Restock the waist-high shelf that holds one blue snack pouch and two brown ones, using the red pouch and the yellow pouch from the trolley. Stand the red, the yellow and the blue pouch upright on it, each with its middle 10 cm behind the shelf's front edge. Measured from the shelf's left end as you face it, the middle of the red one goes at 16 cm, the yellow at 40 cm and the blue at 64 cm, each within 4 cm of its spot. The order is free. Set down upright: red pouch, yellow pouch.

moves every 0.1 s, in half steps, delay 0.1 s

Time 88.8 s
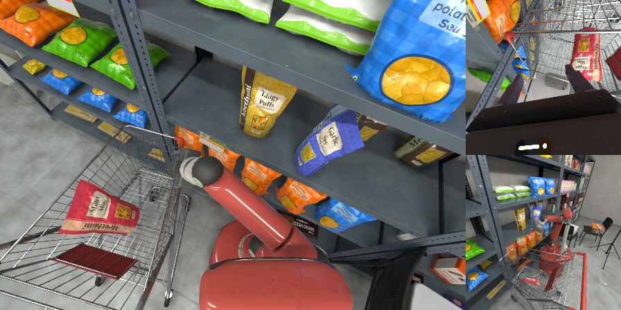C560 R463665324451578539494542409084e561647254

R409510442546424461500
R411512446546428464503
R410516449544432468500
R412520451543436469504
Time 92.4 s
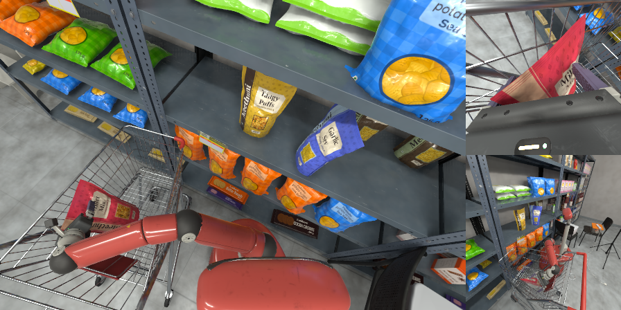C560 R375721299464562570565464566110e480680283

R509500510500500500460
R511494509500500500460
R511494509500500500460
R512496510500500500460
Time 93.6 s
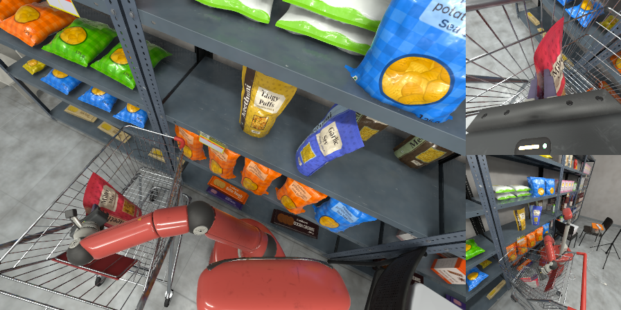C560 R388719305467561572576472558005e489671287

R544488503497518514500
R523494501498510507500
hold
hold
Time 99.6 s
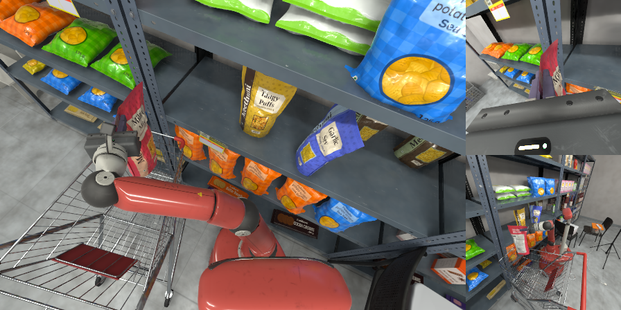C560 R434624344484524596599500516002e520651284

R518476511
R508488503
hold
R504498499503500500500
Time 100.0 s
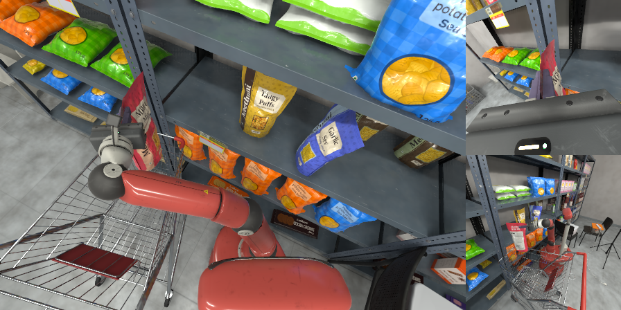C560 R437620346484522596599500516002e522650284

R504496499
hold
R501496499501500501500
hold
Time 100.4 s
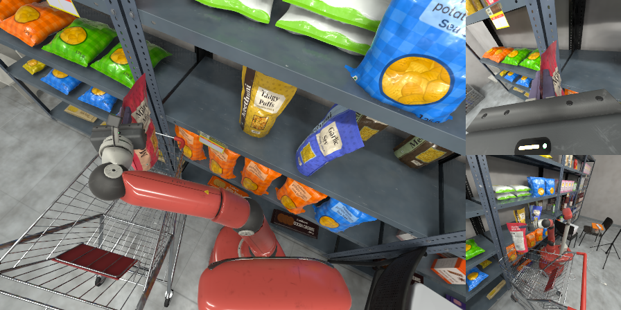C560 R437620346484521596599500516002e523650284

hold
hold
hold
hold
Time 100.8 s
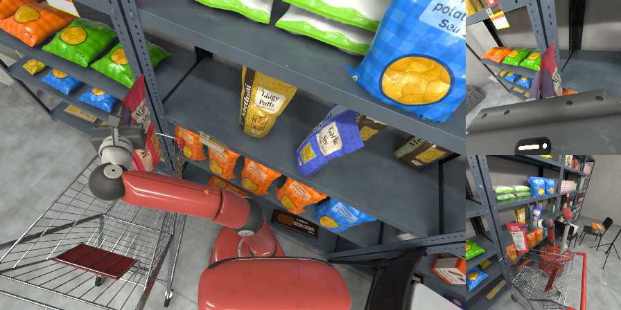C560 R437620346484521596599500516002e523650284

hold
hold
hold
hold
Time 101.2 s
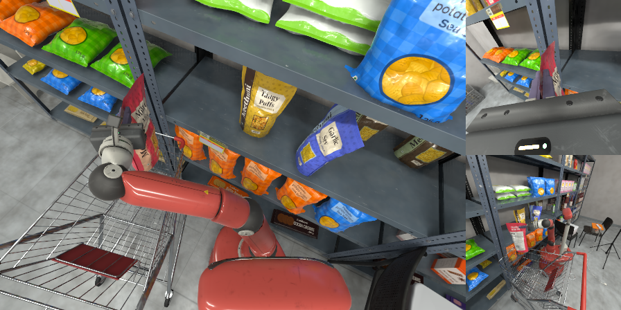C560 R437620346484521596599500516002e523650284

hold
hold
hold
hold
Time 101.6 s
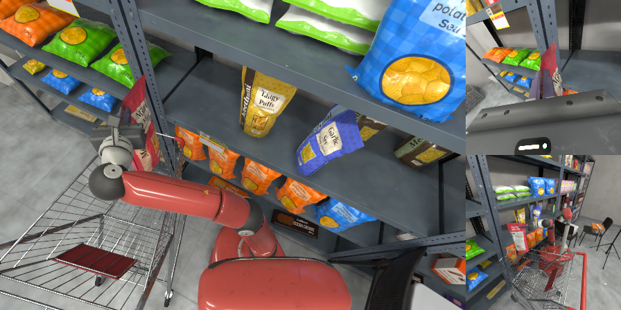C560 R437620346484521596599500516002e523650284

hold
hold
hold
hold
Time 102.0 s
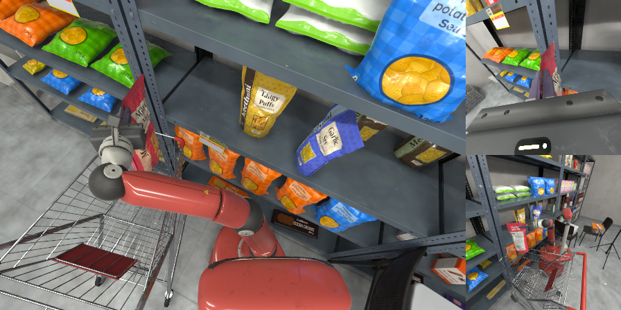C560 R437620346484521596599500516002e523650284

hold
hold
hold
hold
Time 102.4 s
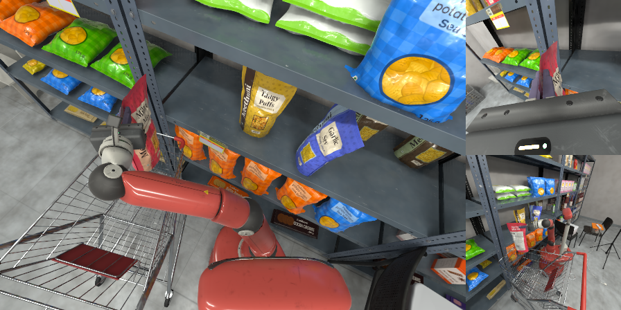C560 R437620346484521596599500516002e523650284

hold
hold
hold
hold
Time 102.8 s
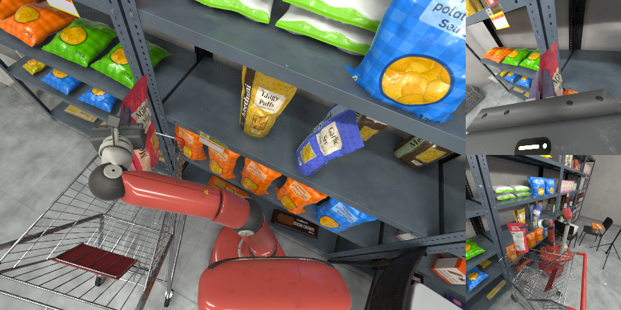C560 R437620346484521596599500516002e522650284

hold
hold
hold
hold
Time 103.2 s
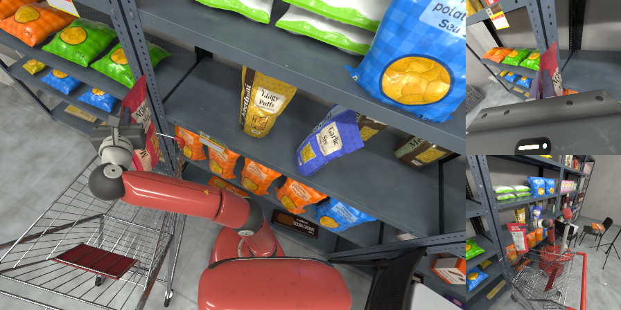C560 R437620346484521596599500516002e522650284

hold
hold
hold
hold
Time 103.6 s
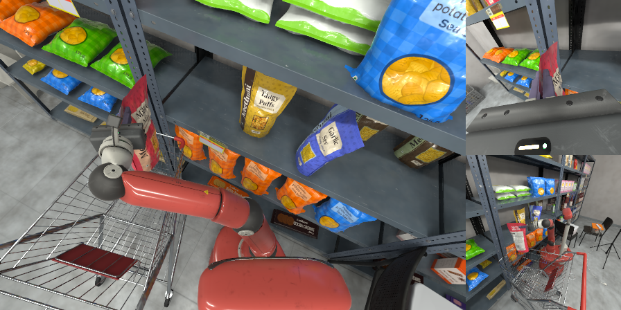C560 R437620346484521596599500516002e522650284

hold
hold
hold
hold
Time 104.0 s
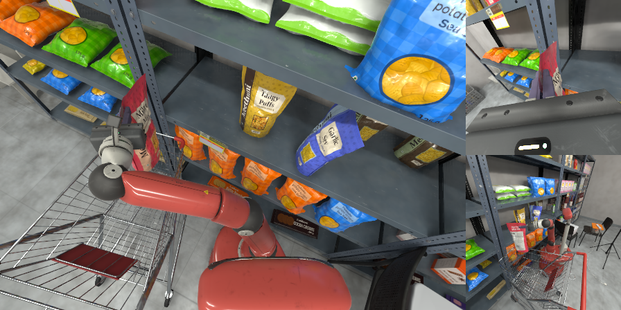C560 R437620346484521597599500516002e522650284

hold
hold
hold
hold
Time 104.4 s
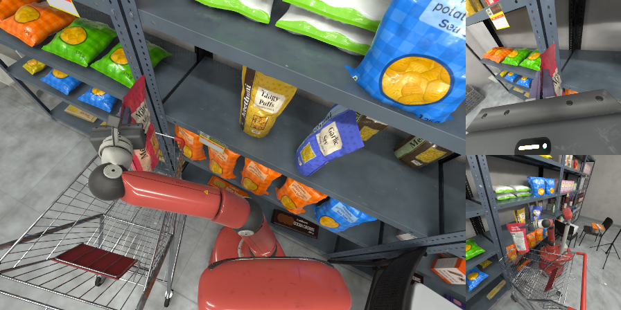C560 R437620346484521597599500516002e522650284

hold
hold
hold
hold
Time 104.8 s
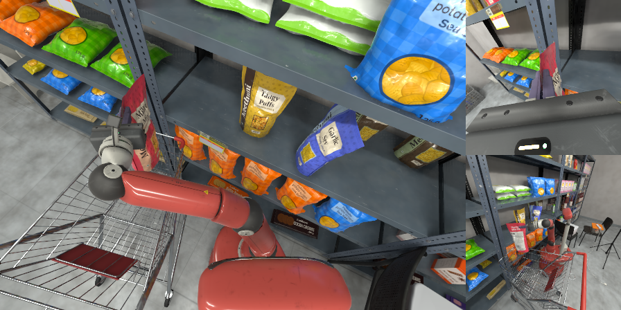C560 R437620346484521597599500516002e522650284

hold
hold
hold
hold
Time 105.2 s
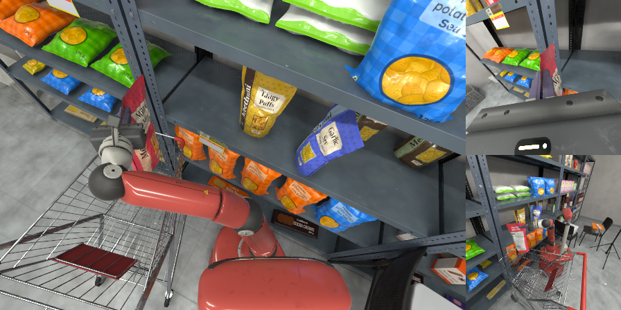C560 R437620346484521597599500516002e522650284

hold
hold
hold
hold
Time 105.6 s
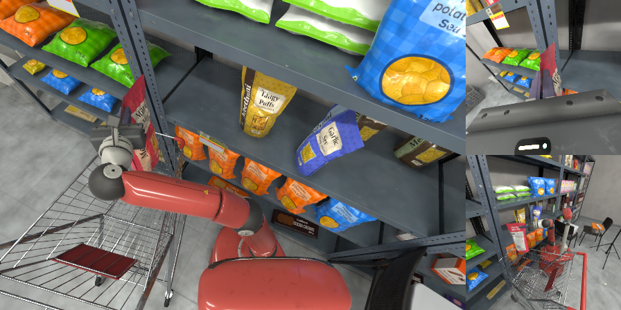C560 R437620346484521597599500516002e522650284

hold
hold
hold
hold
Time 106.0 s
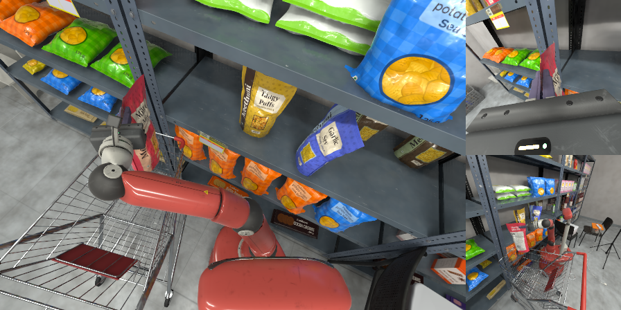C560 R437620346484521597599500516002e522650284

hold
hold
hold
hold
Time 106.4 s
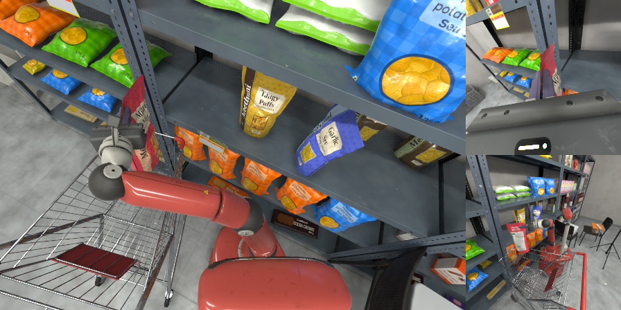C560 R437620346484521597599500516002e522650284

hold
R511494503
R521490508503504500500
R536486519504508502500
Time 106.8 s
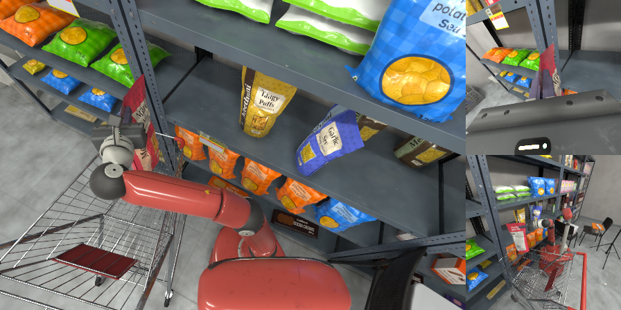C560 R438620347485521597599500516002e523650284

R547482528504510502500
R565478541504514502500
R574476549506518500500
R579476558508522500500
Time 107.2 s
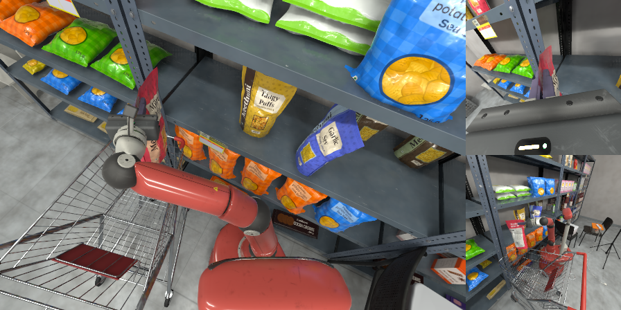C560 R448617354493518598600501507002e527649284

R576480563508522500500
R568484568507520499500
R562488574507520499500
R556494576507520499500
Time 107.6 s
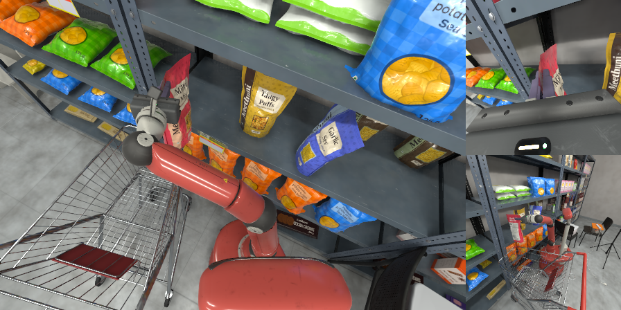C560 R463613368508513599600500492002e531648285

R552494577508520500500
R550494576508520500500
R549496577507520499500
R549496577507520499500
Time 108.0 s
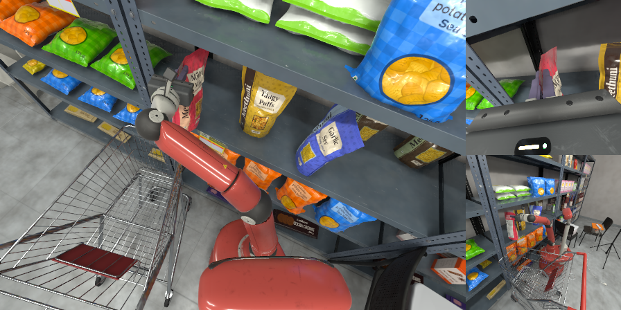C560 R474613385522509597597501478002e529649291

R549496577507520499500
R549498575507518499500
R546502569506518497500e481526553
R532514547506512497500e493516534
